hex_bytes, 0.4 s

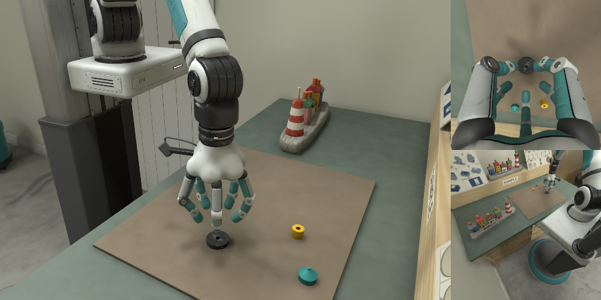R -13 390 526, 0 100 0, 95 0 32, 55, tips 0 -35 147, 33 -11 147, 21 29 147, -21 28 147, -34 -11 147. Base. Camera 1292, 0 44 90, 100 -1 0

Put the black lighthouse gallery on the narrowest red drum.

81981691A80180181CA79800800800800800800800800800800800800800800800800800800
